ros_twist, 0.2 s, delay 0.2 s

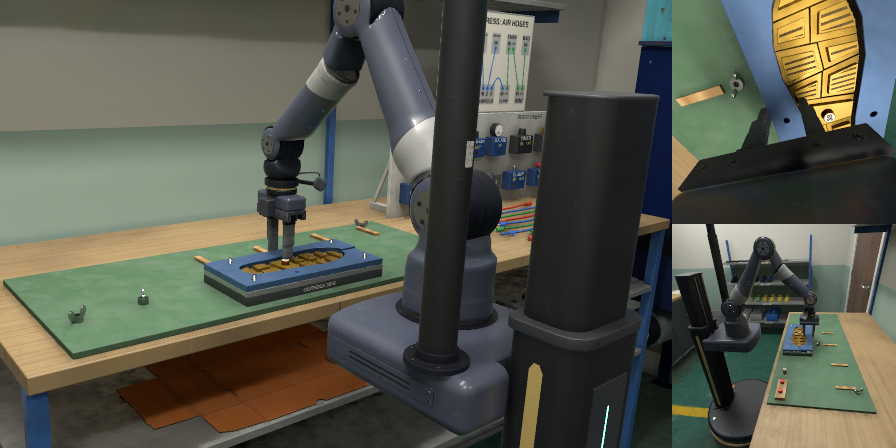R 502 23 60, 0 0 -100, -100 -1 0, 42. Base. Camera -616 796 457, 75 -62 -24, -63 -78 4

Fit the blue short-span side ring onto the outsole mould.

twist: {linear: {x: -0.002, y: -0.003, z: -0.004}, angular: {x: 0.00, y: 0.00, z: 0.00}}
gripper: {position: 0.057}
cmd_vel: {linear: {x: 0.000, y: 0.000}, angular: {z: 0.00}}
